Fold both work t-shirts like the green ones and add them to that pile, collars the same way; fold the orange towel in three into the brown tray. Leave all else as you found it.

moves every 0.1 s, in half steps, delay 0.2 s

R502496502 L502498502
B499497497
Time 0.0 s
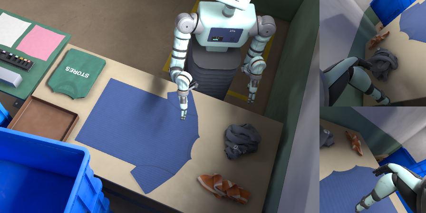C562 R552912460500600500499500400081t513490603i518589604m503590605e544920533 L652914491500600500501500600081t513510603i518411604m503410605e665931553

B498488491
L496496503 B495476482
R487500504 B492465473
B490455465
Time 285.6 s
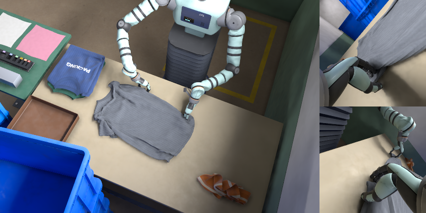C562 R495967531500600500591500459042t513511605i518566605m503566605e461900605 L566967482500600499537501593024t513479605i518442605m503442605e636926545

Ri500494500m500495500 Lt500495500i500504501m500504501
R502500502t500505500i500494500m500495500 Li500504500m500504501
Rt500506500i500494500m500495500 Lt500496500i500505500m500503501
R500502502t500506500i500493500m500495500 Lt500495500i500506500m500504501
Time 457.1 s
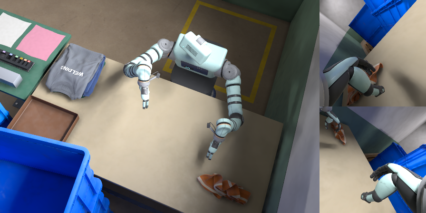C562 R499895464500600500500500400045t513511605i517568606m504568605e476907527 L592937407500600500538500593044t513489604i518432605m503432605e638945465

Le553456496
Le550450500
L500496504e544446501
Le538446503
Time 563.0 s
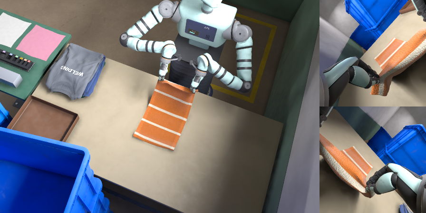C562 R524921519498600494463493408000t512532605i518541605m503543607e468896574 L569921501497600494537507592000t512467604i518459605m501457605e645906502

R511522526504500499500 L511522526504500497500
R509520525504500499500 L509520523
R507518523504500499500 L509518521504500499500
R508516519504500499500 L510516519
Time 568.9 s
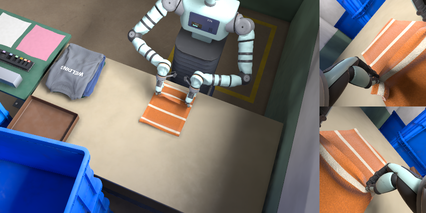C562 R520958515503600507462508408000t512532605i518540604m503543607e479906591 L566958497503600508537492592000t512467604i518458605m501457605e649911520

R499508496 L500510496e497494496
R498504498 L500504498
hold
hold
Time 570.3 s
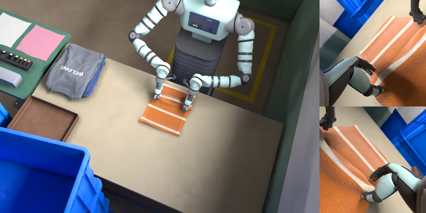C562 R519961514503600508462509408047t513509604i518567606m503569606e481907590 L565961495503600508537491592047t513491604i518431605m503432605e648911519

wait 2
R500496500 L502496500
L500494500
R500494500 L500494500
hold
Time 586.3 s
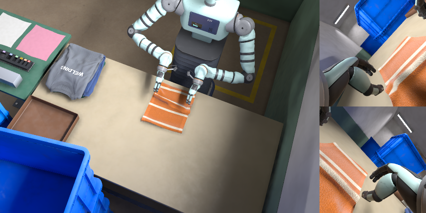C562 R517946517486593465466462414037t513514604i518564605m503564606e478913605 L567946497486593465535538586037t513486604i518436605m503436605e656917526

R509498521508500497500i500503500 L509498525508500497500i500497500m500497500
R516498532515500494500 L513498538513500496500t500501500e503508510
R519502541519500492500 L516502546519500492500e503512512
R519506541519500492500 L516506548521500493500e502516518
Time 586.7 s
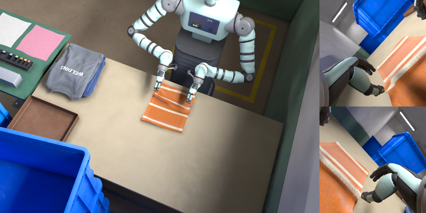C562 R519946521488595471465469412043t513512604i518567605m503567606e478913606 L568946502488595471536532588043t512489605i518433605m503433605e657918528

R519508539521500491500 L516510546521500493500e500518520
R518510536521500491500 L515512542521500491500
R516516534521500493500 L513516538519500490500
R514524530519500492500e504504502 L512524534517500492500
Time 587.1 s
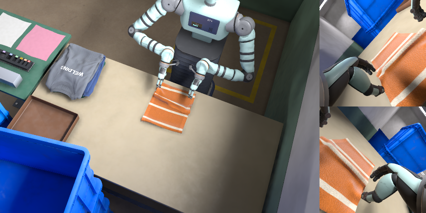C562 R523948529494599484463483408043t513512604i518567605m503567606e478914608 L572949511493599485537517591044t512489605i518433605m503433605e657921531

R513530524515500494500e504504502 L510530529515500494500
R510530517511500495500e503506504 L509530521513500496500
R506524513508500497500e504504502 L506524515508500497500
R503510508 L503512508
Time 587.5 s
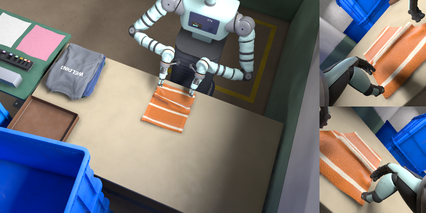C562 R526956536500600498463498407043t513512604i518567605m503567606e480916609 L574956519499600498538502593044t512489605i518433605m503433605e657925535

hold
hold
hold
R499488494t500506500i500495500m500494499 L499488494t500495500i500505500m500505500
R496478485 L496478487
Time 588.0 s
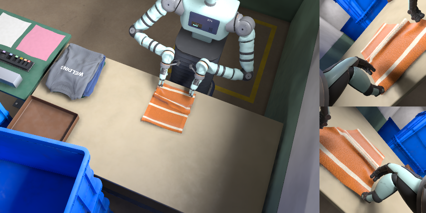C562 R526957537500600500463500407043t513512604i518567605m503567606e480917610 L575957520500600500538500593044t512489605i518433605m503433605e658925536

R493470477i500495500m500495500 L493468479t500495500i500505500m500505500
R490466469t500501500i500499500m500500501 L490464471t500499500i500501500m500501500
R487468460500502500500t500507499i500495499m500498500 L485468462t501492498i500505499m500503499
R484474454t500501500i500498500 L481474455500498500500t500498500i500502500m500502500e478478469
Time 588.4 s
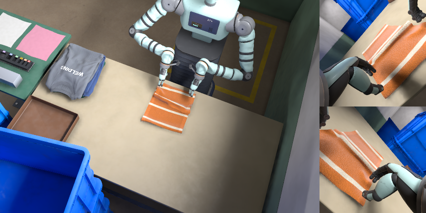C562 R525953534500600500463500407033t513517604i518563605m503562605e480915607 L573953517500600500538500593035t513485605i518437605m503437605e656924534

R480484449500500500500t500504499i500497499m500497499 L480484451t500495499i500504499
R479494445t501511498i500493499m500495499 L478494447500500500500t501489498i500508498m500504499
R479496443t500501500i500499500m500499500 L475496441t500501500i500499500m500501500
R477496441t500496501i500502501m500501501e502480464 L475496439i500497501
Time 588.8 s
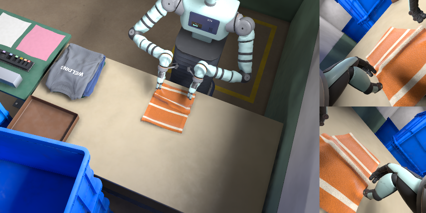C562 R521949522500600501462501407027t513520604i518559605m503560605e480912598 L569949505500600500537500593027t513480604i518441605m503440605e650919527

R477496443 L475496442m500498501
R478498447 L476498447
R482504453 L482504451
R485514462 L485514458
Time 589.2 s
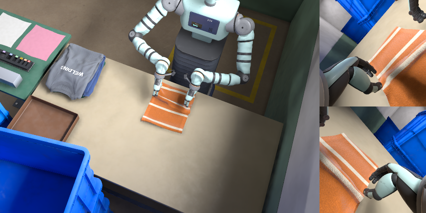C562 R516949509500600501462501407028t513519604i518560605m503560606e481908590 L563949492500600501537499593028t513481604i518440605m503440605e645914522

R490528471 L488526468
R491536479 L491536477
R494532485 L494532483
R497522492 L497524490
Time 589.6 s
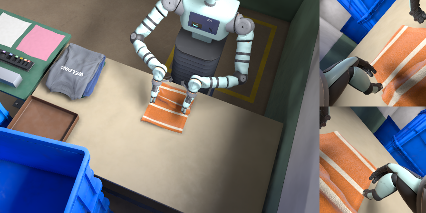C562 R512953501500600501462501407029t513518604i518560605m503560606e483908587 L560953484500600501537499593029t513481604i518440605m503440605e642913521

R500510498 L499510496
R502502500 L500500500
hold
hold
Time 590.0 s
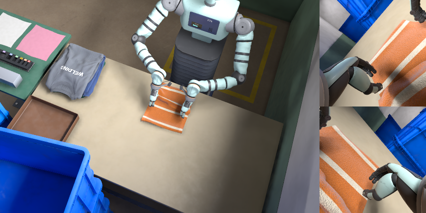C562 R511959498500600500462500407029t513518604i518560605m503560606e485909586 L559959481500600500537500593029t513481604i518440605m503440605e640913521

R500504502 L501506504
R500512502 L501514504
R502518502 L500520502e496500498
R502520502 L500522502
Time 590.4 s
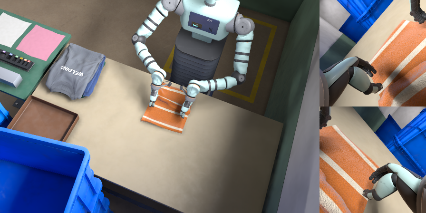C562 R511960498500600500462500407029t513518604i518560605m503560606e486909586 L559959481500600500537500593029t513481604i518440605m503440605e640913522

R502520502 L502518502
R502516502 L501514504500502500500
L502508502
R502500502
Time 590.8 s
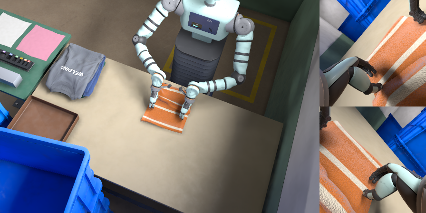C562 R511964498500600500462500407029t513518604i518560605m503560606e487911586 L558964481500600500537500593029t513481604i518440605m503440605e640914522

hold
hold
Lt500500501
L502500502
R502500502 L502504502
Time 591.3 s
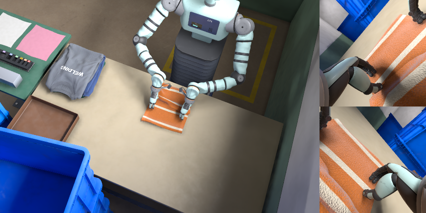C562 R511966498500600500462500407029t513518604i518560605m503560606e487912586 L558966481500600500538500593029t513482604i518440605m503440605e640914522

L502506502
L502506502
R500500500 L502508502
hold
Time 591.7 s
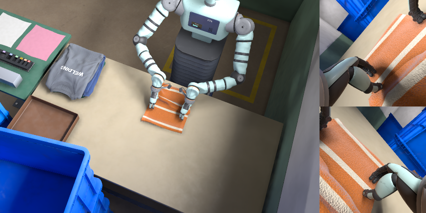C562 R512966498500600500462500407029t513518604i518560605m503560606e487912587 L558966481500600500538500592029t513481605i518440605m503440605e640915522

R500500500 L502506500t500501500
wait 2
Rt499500500 Lt500501500
Rm500501499
Lm500501500
Rt500503500i500498500m500497500 Lt500498500i500503500m500503500
R502500500t500505500i500495500 Lt500496500i500505500m500505500
R502502500m500496501 Li500505500m500505500
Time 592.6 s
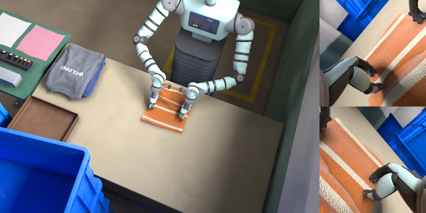C562 R511967498500600500462500407029t513518604i518560605m503560605e488912586 L558967481500600501538500592029t512481604i518440605m503440605e639915522

Rt500505500i500495500m500495500 Lt500495500i500505500m500505500
Rt500505500i500495500m500495500 Li500505500m500505500
Ri500495500m500495500 Lt500495500i500506500m500505500
R500502500t500505500i500494500m500495500 Lt500499500i500506500m500505500
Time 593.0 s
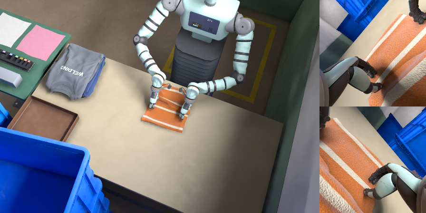C562 R512967498500600500462500407020t512522605i518555605m503555605e488912586 L558967481500600500538500592022t512480605i518445606m503446605e639915522

Rt500506500i500494500m500495500 Li500506500m500506500
Ri500494500m500495500 Li500507500m500506500
R500504502t500502499i500493499m500494499 Li500507500m500506500
R500504502i500492499m500494499 Li500508499m500506500
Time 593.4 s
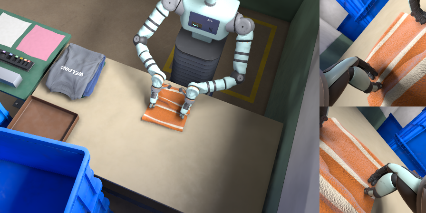C562 R512967498500600500462500407015t512524605i518551606m504551606e488912586 L558967481500600501538500592017t512480605i518450606m503450606e639915522

R500502502i500492499m500494500 Li500509497m500507499
Ri500492498m500495500 Lm500507499
Ri500497499m500495500 L502506502t500490498i499507497m500503498
Rm500494500 Lt501479495i498509496m501505497
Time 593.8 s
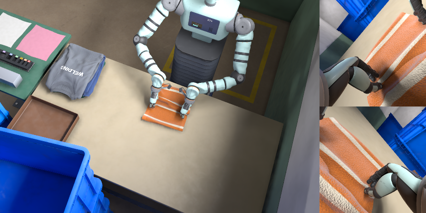C562 R511967498500600500462500407009t512524605i518546607m503545605e488912586 L558967481500600500538500593011t513480605i518457606m503456606e639914522

Rt501508499i499494498m500498499 Lt503469489i498513493m501508495
Rt502519494i498486494m500495496 Lt503470487i497513492m501508495
R500504500t504529488i497479490m501492494 Lt503473488m501509495
Rt505530486i497479489m501491494 Lt503473488i498512493m501510495
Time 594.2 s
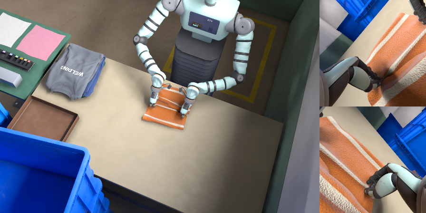C562 R512966498500600500462500407005t512525605i518544606m503541606e488912586 L558967481500600500538500592000t513472604i517467602m504461605e639915522

Rt505528487m501491495 Lt504472487
L502506498m502511495
Li498513492m502511494
Rt504528487 L504506500t504471487
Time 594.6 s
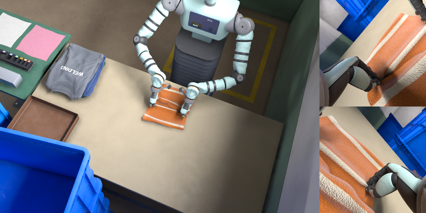C562 R511967498500600500462500407000t512529604i518539604m504540604e488912586 L558967481500600500538500592000t512472604i517467602m503461605e639915522

Ri497482490m499490495
R500502502
hold
R500504502t504529486i497481489m500490494
hold
Rt505528487
